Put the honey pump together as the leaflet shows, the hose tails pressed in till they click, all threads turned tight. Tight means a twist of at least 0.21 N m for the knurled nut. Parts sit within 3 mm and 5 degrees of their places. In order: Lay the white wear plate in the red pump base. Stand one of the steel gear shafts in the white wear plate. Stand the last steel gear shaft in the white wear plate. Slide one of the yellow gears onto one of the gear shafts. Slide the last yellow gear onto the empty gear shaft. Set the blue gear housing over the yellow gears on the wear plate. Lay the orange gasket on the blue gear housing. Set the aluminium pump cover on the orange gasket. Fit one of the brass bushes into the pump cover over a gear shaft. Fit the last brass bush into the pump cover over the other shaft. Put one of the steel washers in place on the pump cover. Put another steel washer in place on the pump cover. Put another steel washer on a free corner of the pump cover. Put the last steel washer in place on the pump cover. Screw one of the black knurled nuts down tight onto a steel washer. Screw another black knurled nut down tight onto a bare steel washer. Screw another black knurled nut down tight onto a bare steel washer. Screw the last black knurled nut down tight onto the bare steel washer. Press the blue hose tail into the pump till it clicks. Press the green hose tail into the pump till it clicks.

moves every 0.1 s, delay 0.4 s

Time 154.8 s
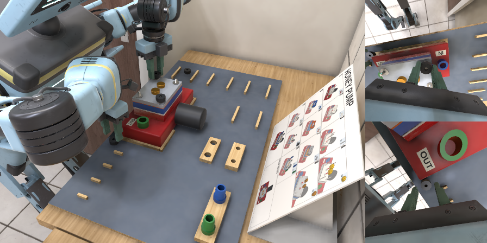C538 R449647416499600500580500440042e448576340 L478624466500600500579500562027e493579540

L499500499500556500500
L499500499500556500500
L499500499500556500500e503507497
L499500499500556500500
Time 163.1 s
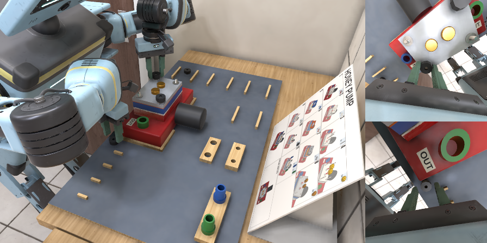C538 R449649416499600500581501441042e448577340 L478625466500600500404500474029e499593536

R500500500
R500500500500500500480 L499500500500502500510
hold
hold
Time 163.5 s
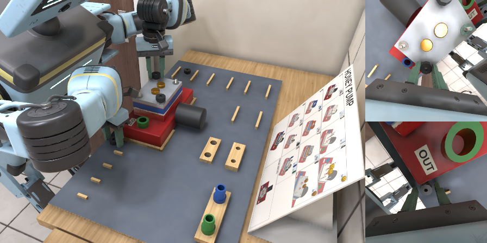C538 R449653416499600501581501441042e449580340 L478625466500600500401500485029e499593536

hold
hold
R500500500500500500492
R500498500 L500498500
R500490500 L501491501500498500500
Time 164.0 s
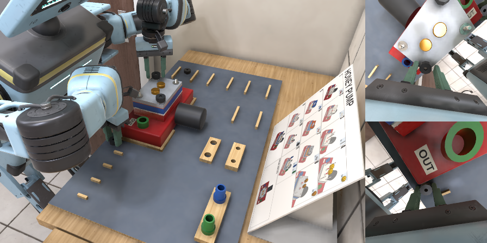C538 R449653416499600501581501441028e449580340 L478625466500600500401500486039e499593536

R500480500500499500500 L503485502500495500500
R501473501500493500500 L509486505500490500500
R501469502500485500500 L514490509500485501500
R503467504500479500500 L517494511500482501500
R506466506499476500500 L518495511500482500500e490494516
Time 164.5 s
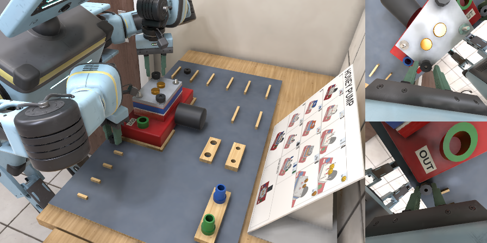C538 R449650416499600501581501441028e449579340 L478622466500600500401500484039e499593536

R508467510499475500500 L518496511500482499500e489491516
R511469514500475500500 L518497512500482499500e490495514
R514473517500474500500 L518498512500482500500
R517477519500474500500 L519498511500482500500
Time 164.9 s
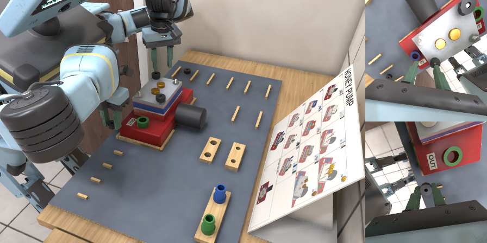C538 R450636417499600501593501463028e446573340 L484618470499600500408499462039e497591540

R519481522500474500500 L519499511500482500500
R520485524500475500500 L518499511500482500500
R521490526500475500500 L518500511500482500500
R521495526501476500500 L518501511501482500500
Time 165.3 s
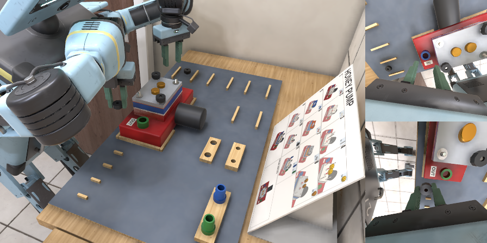C538 R456623423499600500600501501028e448569345 L492617475500600500421500438039e492589546

R515503518501482500500 L518502512501482500500
R509508510500488499500 L518503511500483499500
R504506504500494499500 L517505510500483499500
L515508509500483500500e495501507
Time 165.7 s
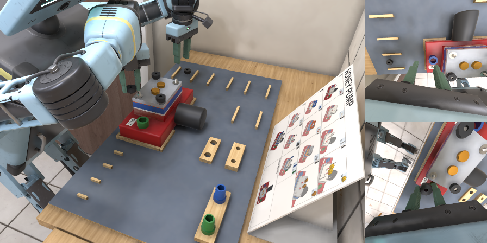C538 R465617434499600500592501538028e453570357 L500616479499600500441499419039e490591549

L511509506500486500500e496501505
R500500500 L506508503500490500500e498501503
L502505501500495500500
hold
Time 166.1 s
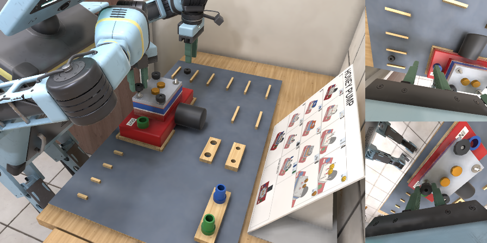C538 R468620438499600500585501552028e455573363 L508618484500600500465500406039e487592552

hold
R500502500
R500504500
R500506500
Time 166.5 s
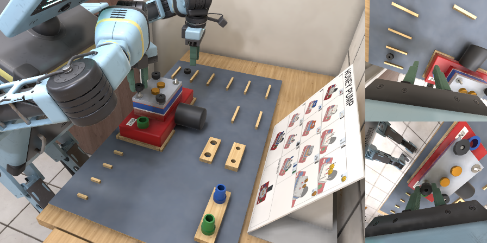C538 R468620438499600501585500552028e456574363 L510621485499600500477500403039e486592553

R500506500
R500507500
R500507500
hold
